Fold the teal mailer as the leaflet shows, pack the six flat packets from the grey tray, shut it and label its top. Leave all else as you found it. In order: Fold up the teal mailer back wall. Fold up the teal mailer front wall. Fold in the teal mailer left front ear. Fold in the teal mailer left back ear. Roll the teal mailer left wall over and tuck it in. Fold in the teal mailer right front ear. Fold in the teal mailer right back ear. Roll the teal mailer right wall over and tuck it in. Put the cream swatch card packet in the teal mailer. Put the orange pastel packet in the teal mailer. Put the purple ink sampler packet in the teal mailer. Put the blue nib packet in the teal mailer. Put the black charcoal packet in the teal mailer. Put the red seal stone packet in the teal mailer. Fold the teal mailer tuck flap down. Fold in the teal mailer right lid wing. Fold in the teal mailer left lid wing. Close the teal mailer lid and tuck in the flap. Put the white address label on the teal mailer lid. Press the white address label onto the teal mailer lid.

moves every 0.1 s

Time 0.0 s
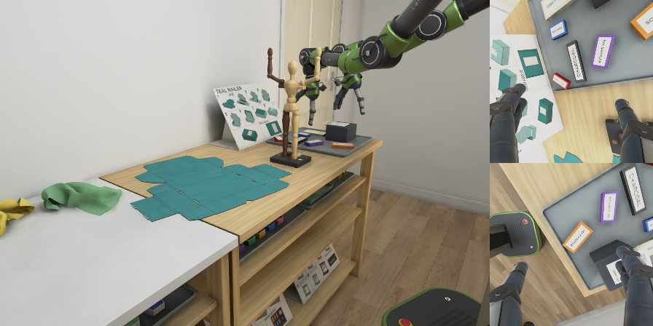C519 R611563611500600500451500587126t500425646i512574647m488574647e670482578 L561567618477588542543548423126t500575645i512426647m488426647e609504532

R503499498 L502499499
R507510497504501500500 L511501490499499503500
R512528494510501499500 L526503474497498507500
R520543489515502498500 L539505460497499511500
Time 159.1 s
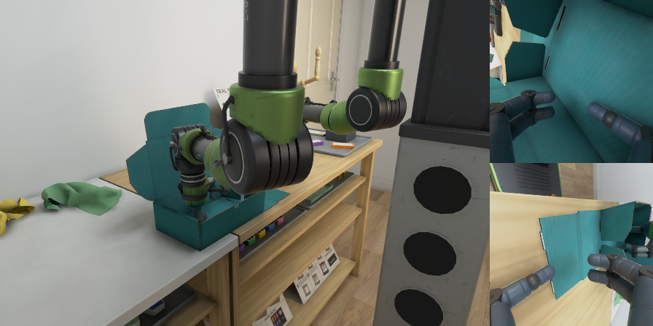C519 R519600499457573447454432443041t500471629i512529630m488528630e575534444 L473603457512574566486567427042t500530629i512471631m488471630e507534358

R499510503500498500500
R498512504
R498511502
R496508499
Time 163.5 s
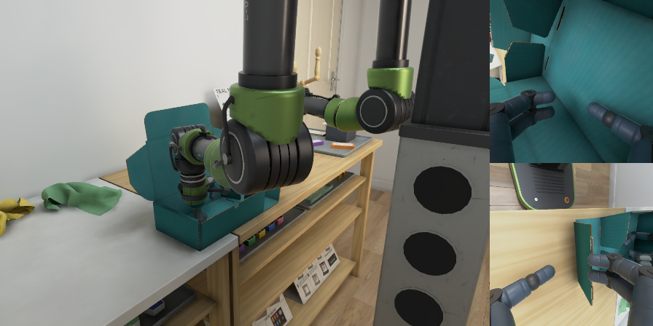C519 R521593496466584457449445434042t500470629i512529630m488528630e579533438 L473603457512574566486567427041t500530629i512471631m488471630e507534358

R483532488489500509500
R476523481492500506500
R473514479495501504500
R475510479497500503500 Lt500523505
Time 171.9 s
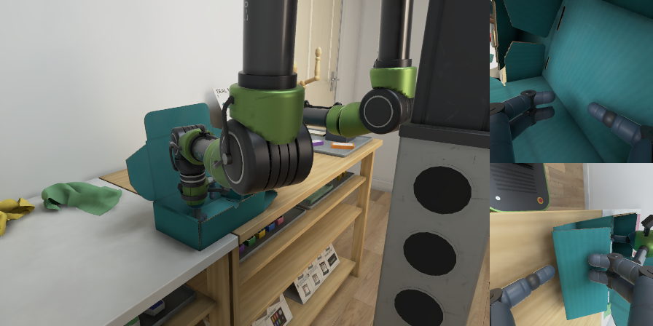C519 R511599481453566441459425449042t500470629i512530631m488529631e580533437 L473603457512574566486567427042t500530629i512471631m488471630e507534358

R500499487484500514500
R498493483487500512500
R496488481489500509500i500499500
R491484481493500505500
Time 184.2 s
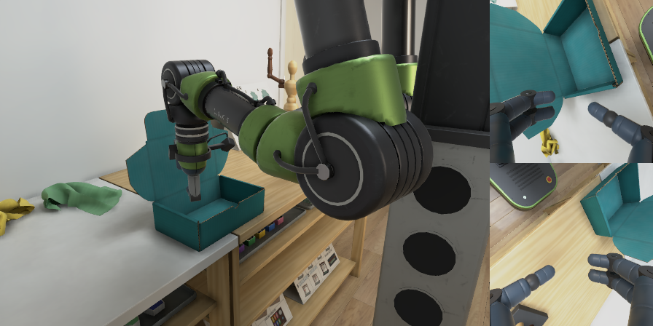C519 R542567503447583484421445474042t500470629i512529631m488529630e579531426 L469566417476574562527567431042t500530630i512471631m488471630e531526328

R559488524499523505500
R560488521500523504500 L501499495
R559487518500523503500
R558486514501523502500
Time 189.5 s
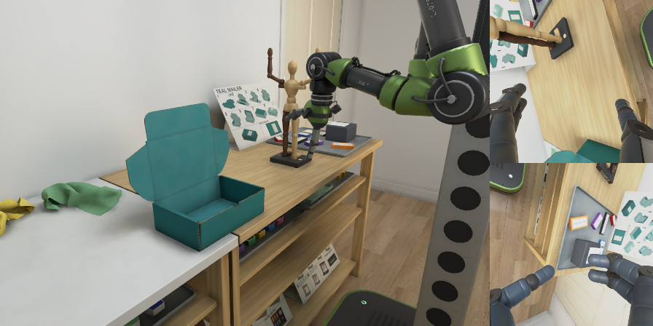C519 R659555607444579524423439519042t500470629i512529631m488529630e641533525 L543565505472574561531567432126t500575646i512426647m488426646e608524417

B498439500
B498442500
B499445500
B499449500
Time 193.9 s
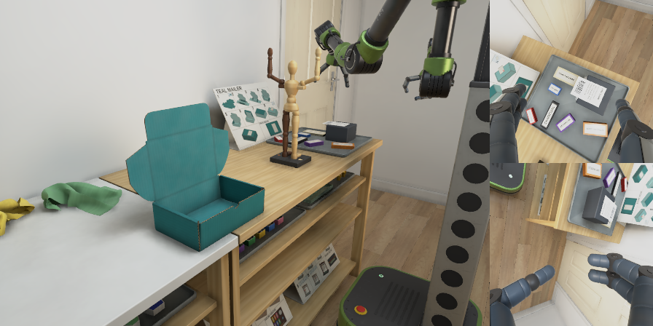C519 R692555649444579525423439519042t500470629i512529631m488529630e675533567 L600538654497590543594517472126t500575645i512426647m488426646e602510554

L488503498500498506500
L477506496499495512500
L468508493498493516500
L466506490498492517500
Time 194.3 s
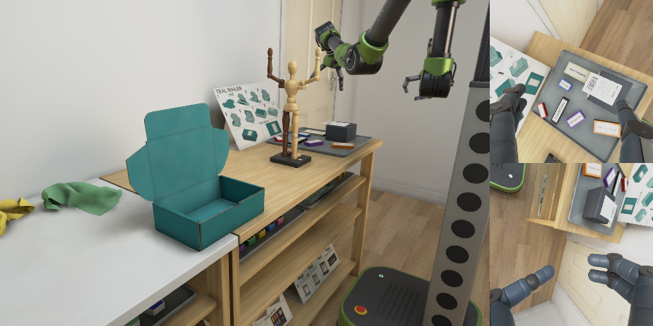C519 R692555650444579524423440519042t500470629i512529631m488529630e675533567 L592540653483589542593529476126t500575645i512426647m488426646e602510553

L465504489498492517500
L466502489498492517500
L476501492499494512500
hold
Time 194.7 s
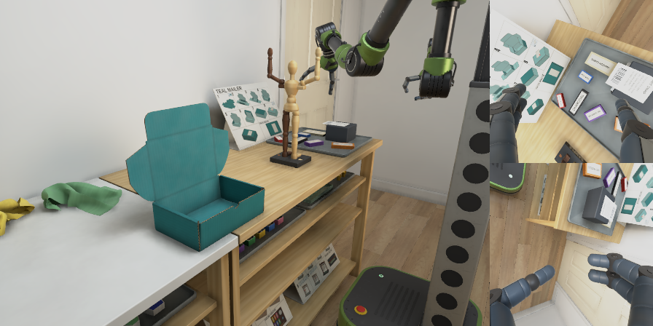C519 R692555650444579524423440519042t500470629i512529631m488529630e675533567 L581541650465586538588544483126t500575645i512426647m488426646e602512551

L496500498500499503500
hold
hold
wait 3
L500498497
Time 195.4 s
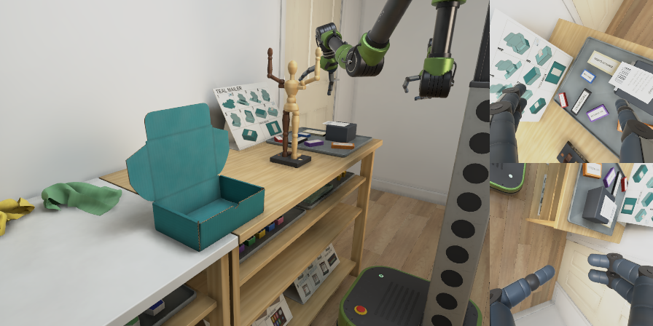C519 R692555650444579524423440519042t500470629i512529631m488529630e675533567 L581541650463585538588545483126t500575645i512426647m488426646e602512551

hold
hold
hold
hold
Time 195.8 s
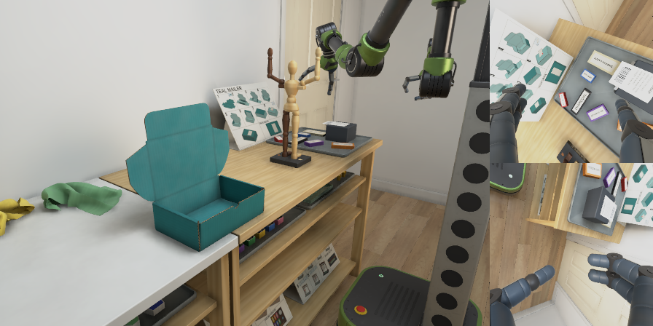C519 R692555650444579524423440519042t500470629i512529631m488529630e675533567 L581541650463585538588545483126t500575645i512426647m488426646e602512551

B501496500
B505486500
B509473500
B513462500
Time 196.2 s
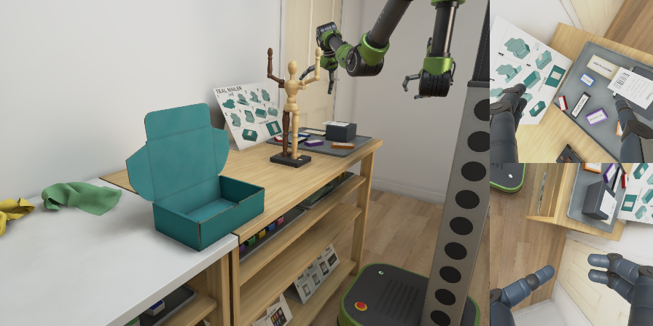C519 R694554656444579525422440518042t500470629i512529631m488529630e677533573 L583540656464585538588545483126t500575645i512426647m488426646e604512557

B515456501
B515457501
B511466500
B507479500
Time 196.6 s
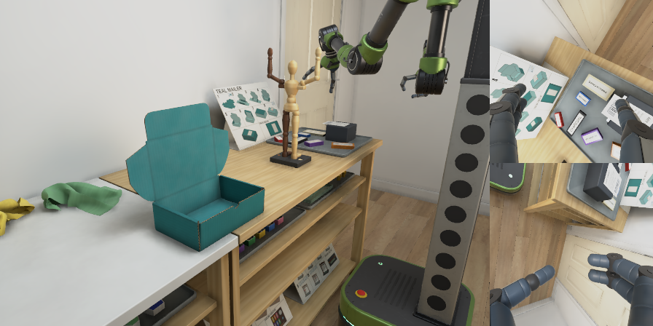C519 R701556675444579524423440519042t500470629i512529631m488529630e683533591 L589542675463585537588545483126t500575645i512426647m488426646e610512574

L498496490
hold
hold
hold
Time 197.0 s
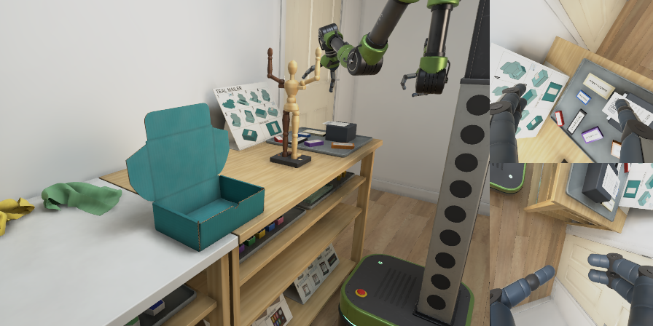C519 R700554673444579525422440518042t500470629i512529631m488529630e683532591 L588540673464585538588545484126t500575645i512426647m488426646e611512575

hold
hold
hold
hold
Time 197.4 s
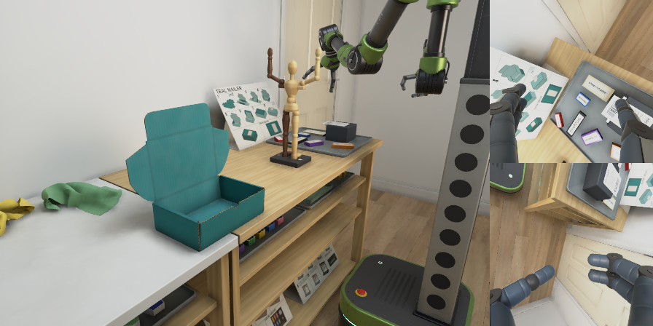C519 R701555676444579524423439519042t500470629i512529631m488529630e684533592 L589541676463585537588545483126t500575645i512426647m488426646e611512576

hold
hold
hold
hold
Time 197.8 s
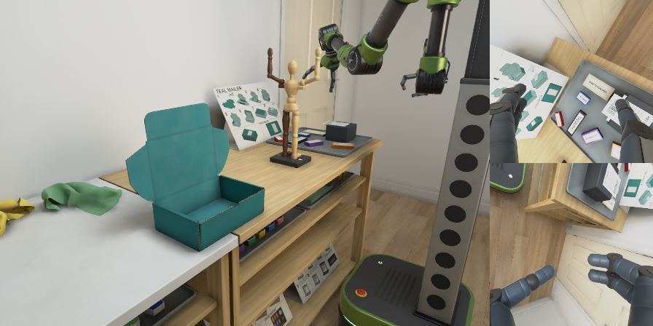C519 R700555674444579524423440519042t500470629i512529631m488529630e683533592 L589541674463585538588545483126t500575645i512426647m488426646e611512576

hold
R500501499 L500500499
R500505498e500506500 L500505498e500506500
R500512497e500513500 L500512497e500513500
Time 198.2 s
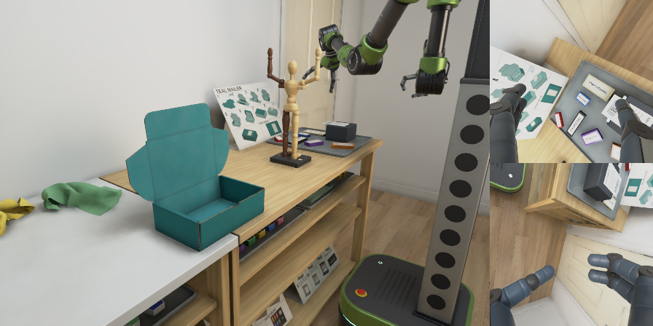C519 R701556675444579524423440519042t500470629i512529631m488529630e683533592 L589542675463585537588545483126t500575645i512426647m488426646e611512576

R500520498e500521500 L500521497e500521500
R500528498e500524499 L500528498e500525500
R500531499e499526498 L500531499e500527499
R500530499e500526499 L500529499e500527500
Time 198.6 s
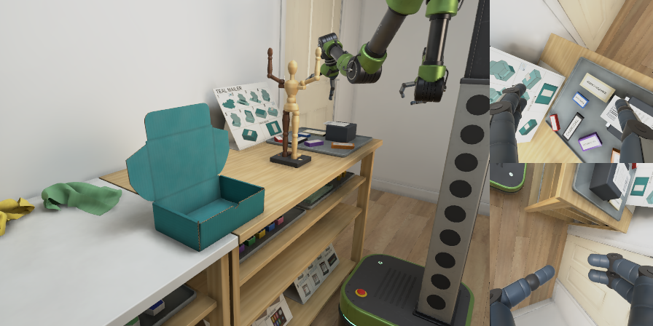C519 R700566675444579524423439519042t500470629i512529631m488529630e683540592 L589552675463585537588545483126t500575645i512426647m488426646e611520576

R500526499e500527500 L500526499e500526500
R501526498e500527500 L500526498e500526500
R501525498e500527501 L500525498e500526501
R500525499e500527501 L500525498e500526501
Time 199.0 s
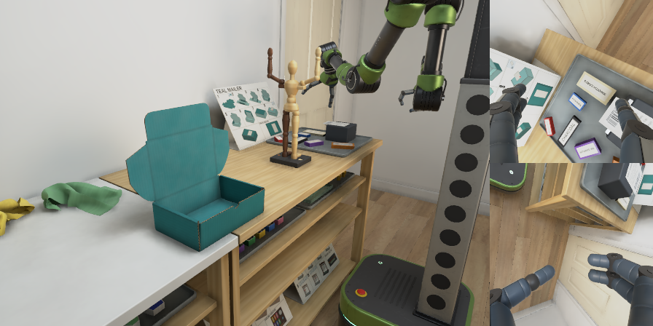C519 R701575674444579524423439519042t500470629i512529631m488529630e683549591 L589561674463585537588545483126t500575645i512426647m488426646e611529576

R500525499e501527501 L501524499e500526501
R500525499e501527501 L501525499e500526501
R500522499e501527502 L501522499e500526501
R500516499e501524503 L500516498e499522502
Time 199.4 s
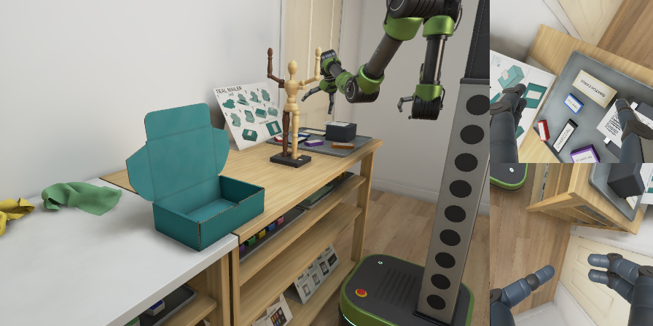C519 R701583675444579524423440519042t500470629i512529631m488529630e683558592 L589569675463585537588545483126t500575645i512426647m488426646e611538576

hold
hold
L500500499
R501500498
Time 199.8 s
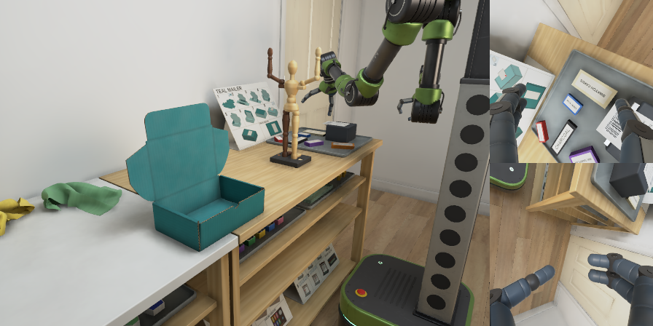C519 R700584675444579524423440519042t500470629i512529631m488529630e683562592 L589570675463585537588545483126t500575645i512426647m488426646e611542576

hold
hold
L500502500498493498500t500498500i500502500m500502500
L500504501496486496500t500490500i500510500m500511500
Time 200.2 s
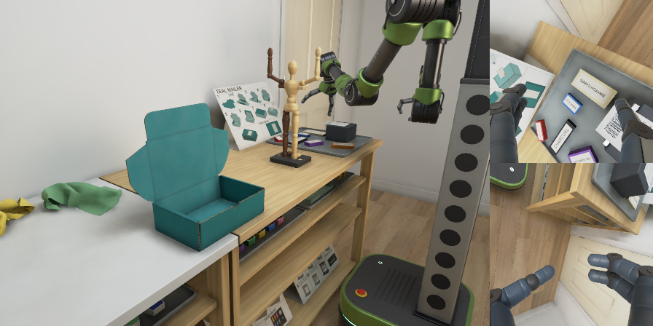C519 R701585675444579524423439519042t500470629i512529631m488529630e683562592 L589571675463586535589544486126t500574646i512428647m488428647e611541576

L500506503495480495500t500488500i500512500m500512500
L501507503495479494500t500489500i500511500m500512500
L501506504495478494500t500489500i500511500m500511500
L501507504495478495500t500489500i500511500m500512500
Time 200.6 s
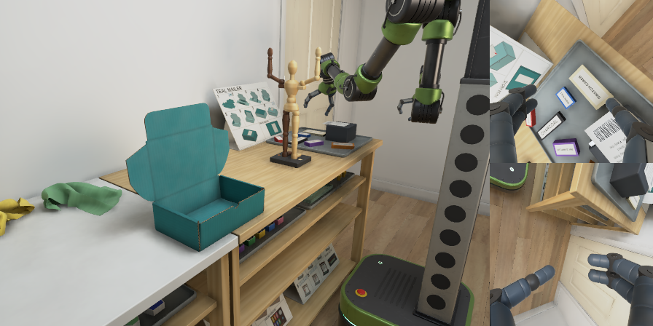C519 R701585675444579524423440519042t500470629i512529631m488529630e683562592 L589574676462590520592538507098t500559646i512443647m488444647e610537581

L501507504496478495500t500489500i500511500m500512500
L502507504496478496500t500490500i500510500m500510500
L502507503496478496500t500496500i500504500m500505500
L501506503496478496500t500496500i500504500m500503500
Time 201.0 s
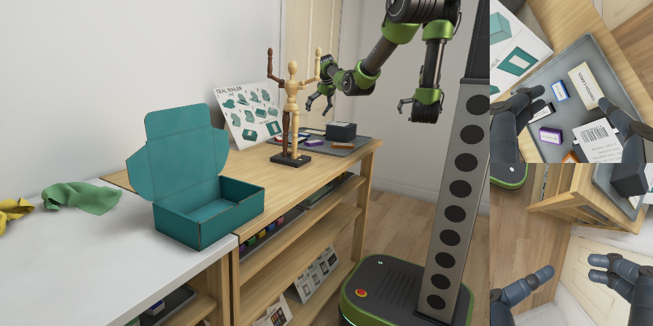C519 R701585675444579524423440519042t500470629i512529631m488529630e683562592 L589576677463593505590534529078t500549646i512453647m488454647e610533585

L501506502496477496500t500498500i500501500m500502500
L500505502497477496500t500491500i500507500m500508500
L500505502497478496500t500498500i500501500m500502500
L500504502497478496500t500491499i500508500m500507500
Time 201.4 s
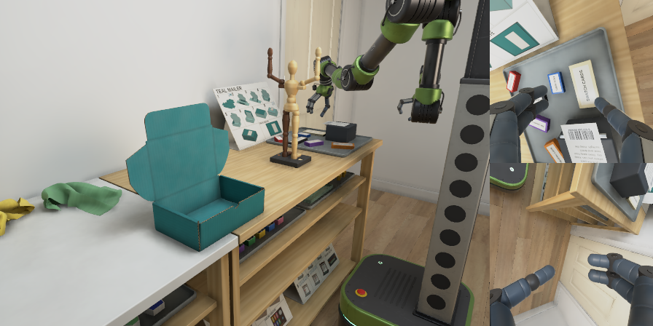C519 R701585675444579524423440519042t500470629i512529631m488529630e683562592 L589578678467594493582532548069t500543646i512457647m488459647e609528589

L501503501497478496500t500502500i500499500m500497500
L501503501497478496500t500503500
L501502500496478496500
L501501500497479496500
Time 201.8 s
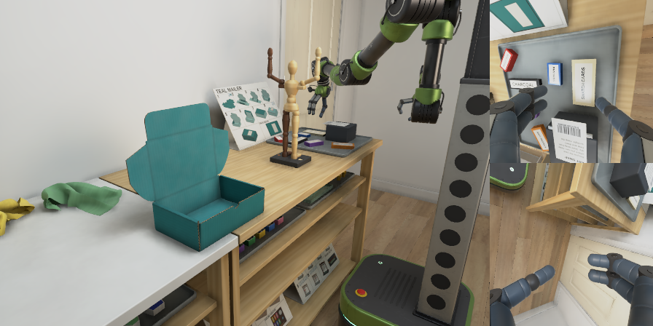C519 R701585675444579524423440519042t500470629i512529631m488529630e683562592 L590580679477595480566531568072t500545646i512457647m488457647e608523593

L500500499498485497500
L500500499m500499500
hold
L501499498500499500500
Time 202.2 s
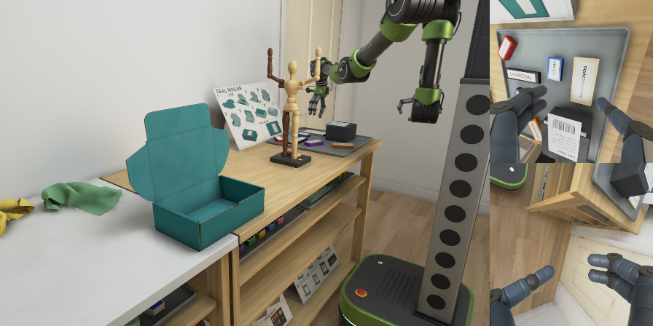C519 R701585675444579524423440519042t500470629i512529631m488529630e683562592 L590580679481595476560531574072t500546646i512456647m488456647e607521594

hold
hold
hold
L499514498505500496500
L499529498511500492500
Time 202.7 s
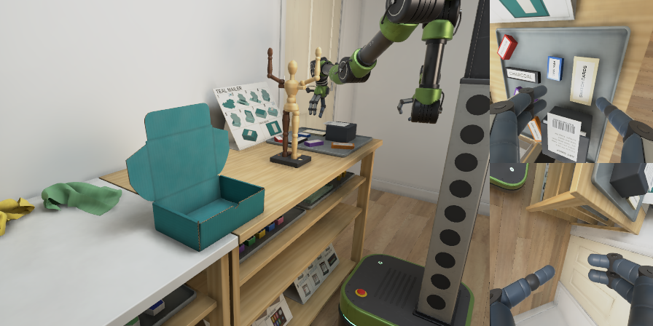C519 R701585675444579524423439519042t500470629i512529631m488529630e683562592 L590581679482596477560529575073t500546646i512456647m488456647e607522594

L498541497515500488500
L498542497516500488500
L498539497513499490500
L500534498509499493500
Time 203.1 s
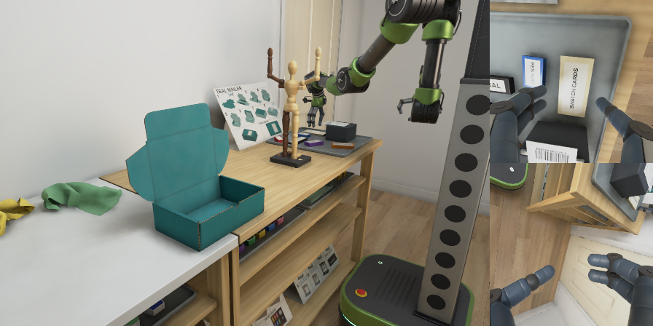C519 R701585675444579524423440519042t500470629i512529631m488529630e683562592 L590593679493599491562511577073t500546646i512456647m488456647e605531586

L500527499
L501521499
L500512499
L500505498
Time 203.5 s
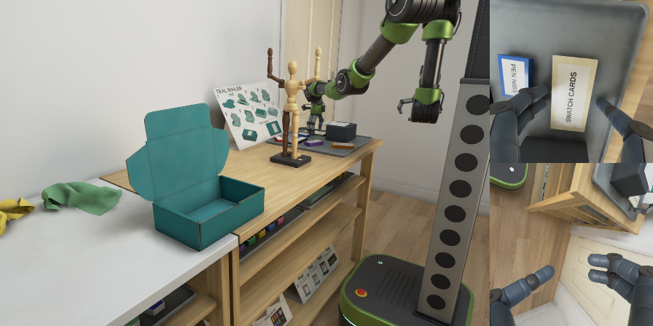C519 R701585675444579524423439519042t500470629i512529631m488529630e683562592 L590603679498600497562504578073t500545646i512456647m488456647e604532585

L500501498
hold
hold
Lt500492500i500508500m500508500
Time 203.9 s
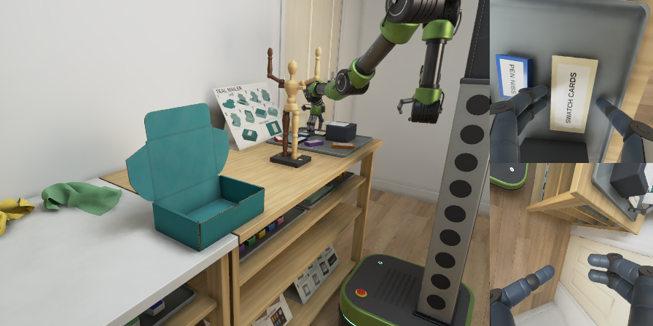C519 R701585675444579524423440519042t500470629i512529631m488529630e683562592 L590603679498600498562503579073t500546646i512456647m488456647e604532585

Lt500488500i500512500m500512500
Li500512500m500512500
Lt500495500i500505500m500505500
Lt500499500m500501500
Lt500492499i500505499m500504499
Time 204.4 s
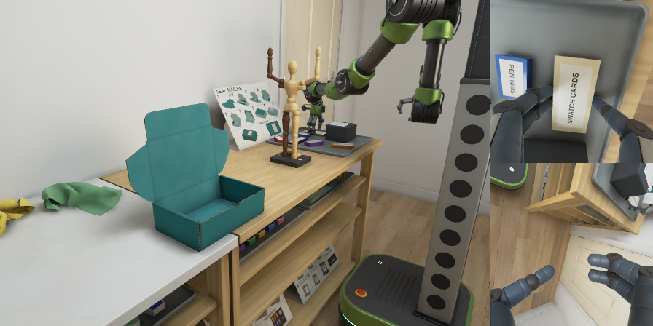C519 R701585675444579524423440519042t500470629i512529631m488529630e683562592 L590603679498600498562503579055t500538646i512466647m488466647e604532584

Lt500486497i500510498m500509498
Lt500481496i500513497m500513497
L500493498
L500479498499501501500i500514497m500513497
L500464499496501503500
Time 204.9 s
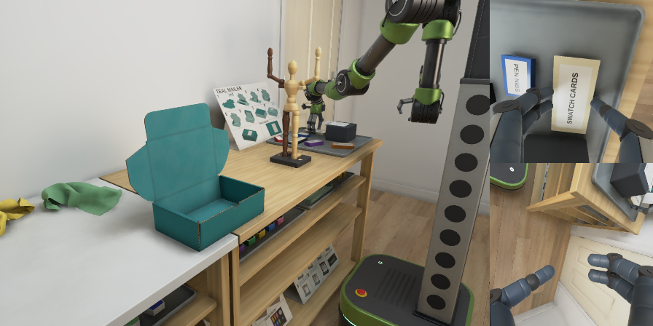C519 R701585675444579524423440519042t500470629i512529631m488529630e683562592 L590600679497600497562504578053t500536645i512467647m488466646e604532584

L501453500491500507500
L502448500487500511500
L502445501484500513500
L510449496486501511500
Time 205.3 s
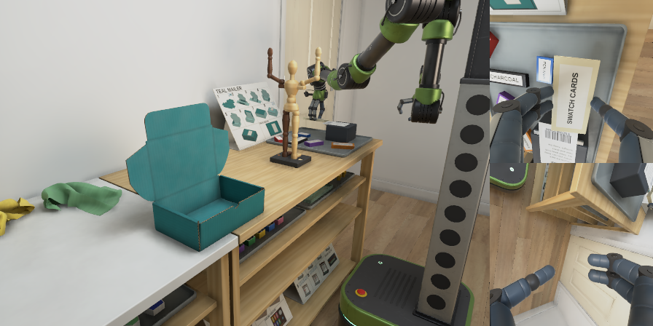C519 R701585675444579524423439519042t500470629i512529631m488529630e683562592 L590583679486597483561522576053t500536645i512467647m488466646e606527590

L526455488492504506500
L541462480498507503500
L549466475501510503500
L553468474503512504500
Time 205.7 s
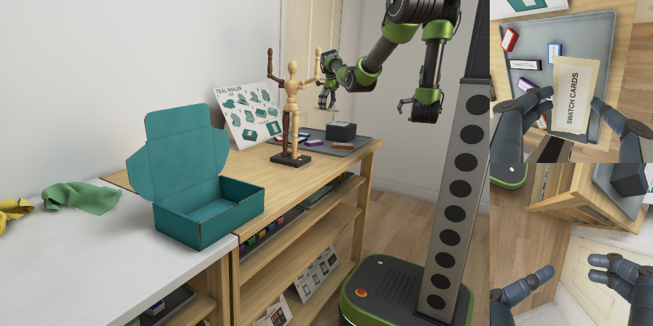C519 R701585675444579524423440519042t500470629i512529631m488529630e683562592 L603570673479596481566528570053t500536645i512467647m488466646e613530588

L554469475504514506500
L554470475505514507500
L554470475506515508500
L554470474507514509500
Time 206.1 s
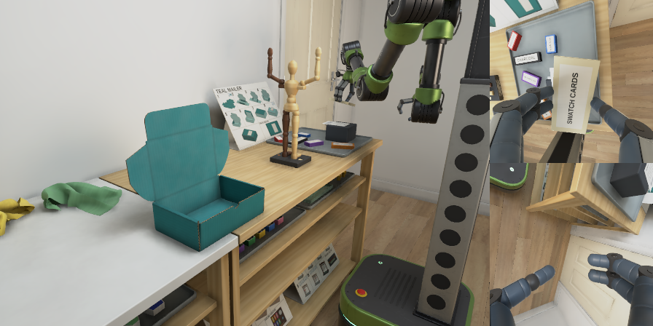C519 R701585675444579524423440519042t500470629i512529631m488529630e683562592 L621560666469595492574529560053t500536645i512467647m488466646e623538582

L554469474507514509500
L544474477506511508500
L527484485
hold
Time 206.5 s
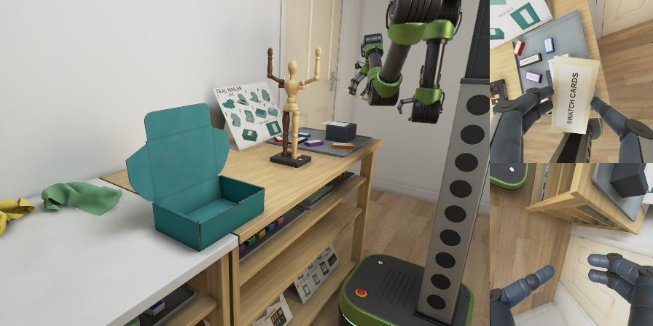C519 R701585674444579524423439519042t500470629i512529631m488529630e683562592 L634552659461592503578532553053t500536645i512467647m488467646e631542577

L502498498
hold
hold
B500501501
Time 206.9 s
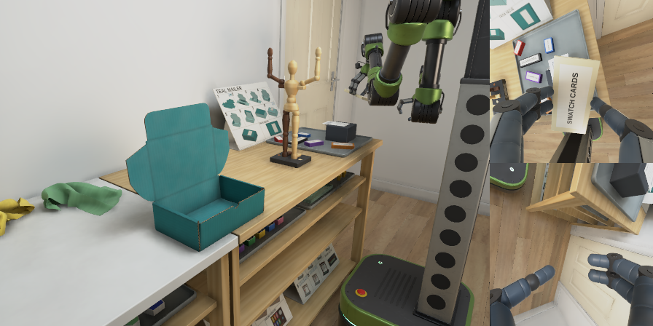C519 R701585675444579524423440519042t500470629i512529631m488529630e683562592 L634552659461592502578532553053t500536645i512467647m488467646e632542577

B498508507
B495522517
B492537529
B490548538
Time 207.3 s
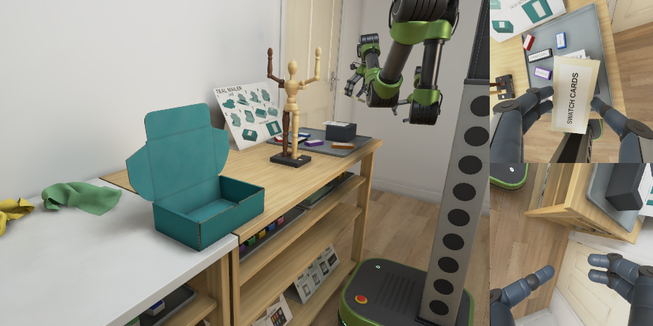C519 R688585667442579520422439514042t500470629i512529631m488529630e677562584 L623552647460592499575533558053t500536645i512467647m488467646e627542566

B488554543
B488555544
B489550540
B491539532
